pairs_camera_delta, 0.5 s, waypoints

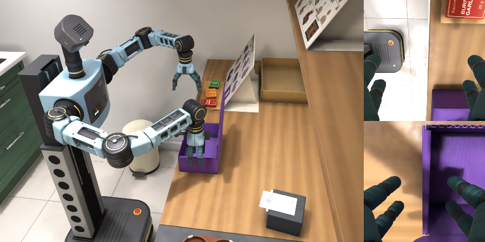R 61 142 1338, 7 82 57, 16 -58 80, 56, tips 18 -36 131, 19 36 131, -19 37 131, -19 -36 131. L 24 -168 1644, 6 82 57, 98 6 -18, 106, tips 19 61 131, 19 -61 131, -19 -61 131, -19 61 131. Base. Camera 1838, -6 -82 -58

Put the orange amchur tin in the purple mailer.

R: position x=-80 y=-11 z=-58 rotation rx=-0.3 ry=-18.5 rz=-27.0 grip=+1 thumb thumb_x=+0 thumb_y=-1 thumb_z=+0 index index_x=+0 index_y=+0 index_z=+0 middle middle_x=+0 middle_y=+1 middle_z=+0 ring ring_x=+0 ring_y=-1 ring_z=+0 | L: position x=+0 y=+0 z=-1 rotation rx=+0.0 ry=-0.1 rz=-0.2 grip=+1 thumb thumb_x=+0 thumb_y=-1 thumb_z=+0 index index_x=+0 index_y=-1 index_z=+0 middle middle_x=+0 middle_y=+0 middle_z=+0 | base forward=+0 left=+0 turn_left=+0.0
